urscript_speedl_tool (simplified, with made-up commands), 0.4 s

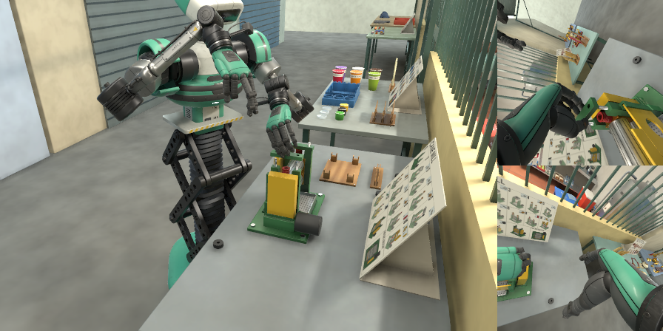R -25 283 927, 0 100 0, 56 0 -83, 96, tips 15 -12 123, 24 105 124, 6 106 125, -10 40 66, -21 39 59. L 106 454 1009, 38 87 -32, 40 15 90, 17, tips 15 -31 124, 20 -64 126, 4 -62 125, -12 -55 121, -27 -59 109. Base. Camera 706, 0 44 90, 100 1 0

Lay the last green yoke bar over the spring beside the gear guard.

right: speedl(in_tool([0.000, 0.000, 0.000, 0.00, 0.00, 0.00]), a=5)
right: rq_move(0)
right: set_thumb([0.000, 0.000, 0.000])
right: set_index([0.000, 0.000, 0.000])
right: set_middle([0.000, 0.000, 0.000])
right: set_ring([0.000, 0.000, 0.000])
right: set_little([0.000, 0.000, 0.000])
left: speedl(in_tool([0.008, 0.000, 0.012, 0.00, -0.02, -0.02]), a=5)
left: rq_move(250)
left: set_thumb([0.000, 0.000, 0.000])
left: set_index([0.000, 0.000, 0.000])
left: set_middle([0.000, 0.000, 0.000])
left: set_ring([0.000, 0.000, 0.000])
left: set_little([0.000, 0.000, 0.000])
set_base([0.000, 0.000, 0.000])
